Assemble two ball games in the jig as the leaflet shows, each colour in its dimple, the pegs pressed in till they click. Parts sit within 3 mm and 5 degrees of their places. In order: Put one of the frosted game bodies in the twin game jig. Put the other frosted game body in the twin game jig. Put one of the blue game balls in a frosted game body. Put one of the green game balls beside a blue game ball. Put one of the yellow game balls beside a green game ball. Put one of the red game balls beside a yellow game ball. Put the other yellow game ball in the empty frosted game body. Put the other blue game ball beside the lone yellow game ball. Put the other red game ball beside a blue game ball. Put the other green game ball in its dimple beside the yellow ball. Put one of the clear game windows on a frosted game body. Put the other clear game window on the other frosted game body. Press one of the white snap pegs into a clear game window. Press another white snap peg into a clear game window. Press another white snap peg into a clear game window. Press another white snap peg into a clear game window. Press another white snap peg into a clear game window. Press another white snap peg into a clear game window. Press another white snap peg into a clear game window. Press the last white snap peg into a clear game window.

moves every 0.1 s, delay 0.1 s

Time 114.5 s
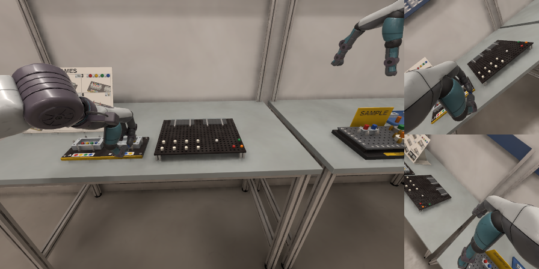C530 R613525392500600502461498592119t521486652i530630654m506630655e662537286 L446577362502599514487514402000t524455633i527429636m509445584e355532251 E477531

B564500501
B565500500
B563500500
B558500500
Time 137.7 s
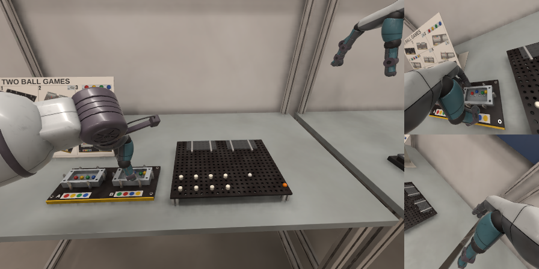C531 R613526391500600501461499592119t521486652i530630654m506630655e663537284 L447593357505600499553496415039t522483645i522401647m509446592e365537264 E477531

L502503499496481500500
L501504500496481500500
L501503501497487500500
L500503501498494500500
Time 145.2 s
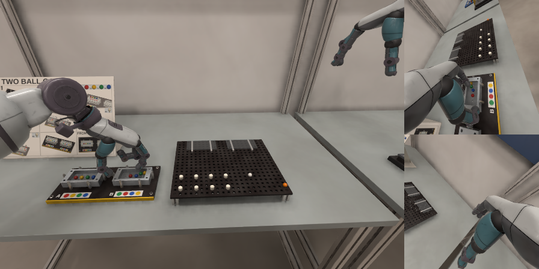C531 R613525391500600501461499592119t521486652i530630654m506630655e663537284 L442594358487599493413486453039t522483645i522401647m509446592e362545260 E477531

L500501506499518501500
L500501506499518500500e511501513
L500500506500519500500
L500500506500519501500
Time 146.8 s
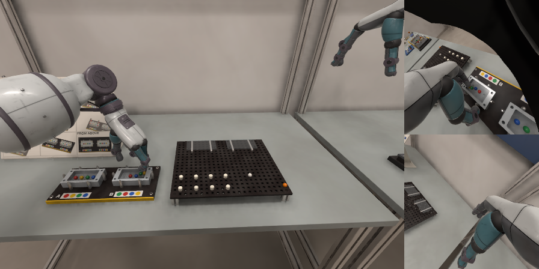C531 R613526391500600501461499592119t521486652i530630654m506630655e663537284 L444595367484598507410483540039t522483645i522401647m509446592e380547279 E477531

L503506503499506501500
L502506502
L500504501
L497503501
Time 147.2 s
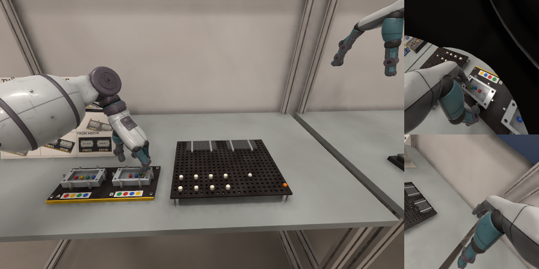C531 R613526391500600501461499592119t521486652i530630654m506630655e663537284 L444597367484598507412482545039t522483645i522401647m509446593e382548281 E477531

L496502501
L495501502
L494501503
L492501503500497500500
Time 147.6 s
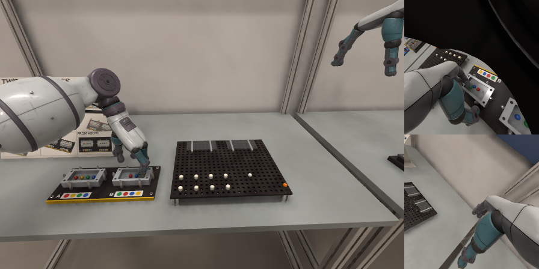C531 R613525391500600501461499592119t521486652i530630654m506630655e663537284 L443598368484598507412482544039t522483645i522401647m509446592e382548281 E477531

L492500502500495500500
L495499500500496500500
hold
L500500500
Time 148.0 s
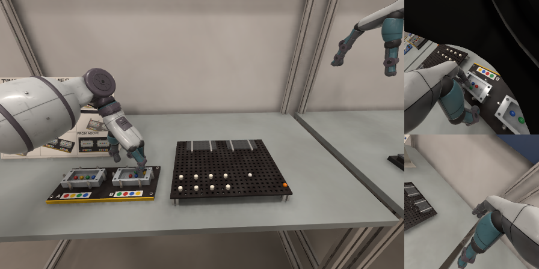C531 R613525391500600501461499592119t521486652i530630654m506630655e663537284 L440598369484598506410482540039t522483645i522401647m509446592e381548280 E477531

hold
hold
hold
hold
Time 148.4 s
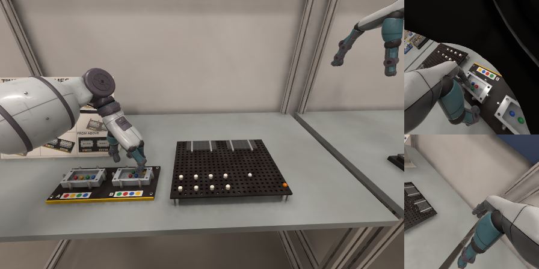C531 R613526391500600501461499592119t521486652i530630654m506630655e663537284 L440598369484598506410482540039t522483645i522401647m509446593e381548280 E477531

hold
L499500498500492500500e493498494
L497500496500484500500
L494499495501481500500
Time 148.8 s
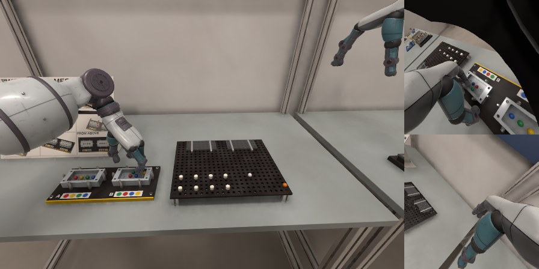C531 R613526391500600501461499592119t521486652i530630654m506630655e663537284 L440598368483598505407482533039t522483645i522401647m509446593e380548279 E477531

L495499495501481500500e483499484
L496499495500481499500e484498484
L496500495500481499500e485499485
L496500495500485499500
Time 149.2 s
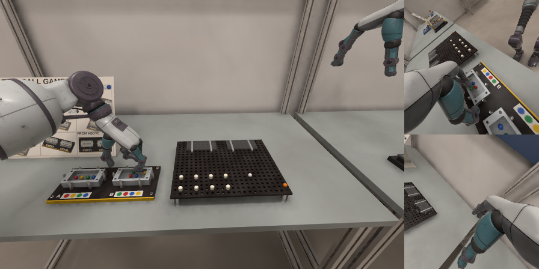C531 R613526392500600501461499592119t521486652i530630654m506630655e663537285 L438598366482598500402482506039t522483645i522401647m509446593e374548273 E477531

L496500496500489500500
L495500497500490500500
L496500497501490500500
L496500496501489500500
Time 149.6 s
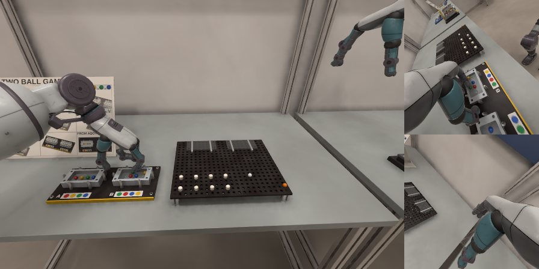C531 R613526392500600501461499592119t521486652i530630654m506630655e663537284 L436598364482598497402482489040t522483645i522401647m509446593e369548269 E477531

L496500495500487500500
L497500495500485500500e489496487
L498500495500485500500e490495488
L499500497500490499500e493497491
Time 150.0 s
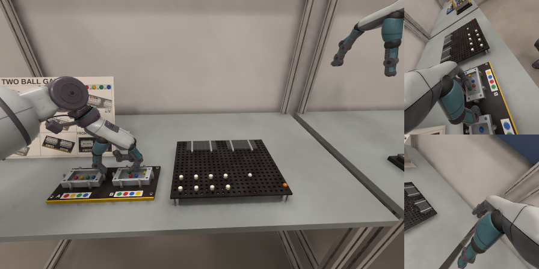C531 R613526391500600501461499592119t521486652i530630654m506630655e663537284 L435597362483598494406482470039t522483645i522401647m509446593e365547264 E477531

hold
hold
hold
L499498498501493500500
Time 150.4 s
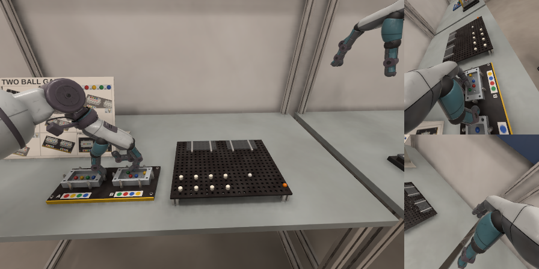C531 R613526392500600501461499592119t521486652i530630654m506630655e663537285 L435598362484598493408483465039t522483645i522401647m509446593e364546262 E477531

L499496496501486499500
L499494495501483498500
L500495495501484498500
L500497495502483498500
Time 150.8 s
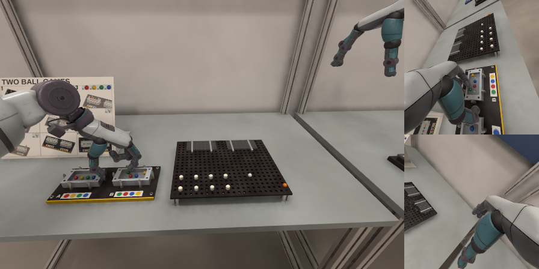C531 R613526392500600501461499592119t521486652i530630654m506630655e663537285 L435596360487599491416484448039t522483645i522401647m509446593e361546258 E477531

L501500495502482497500e489496484
L500501495503481496500
L500501494504482496500
L500502494505482496500
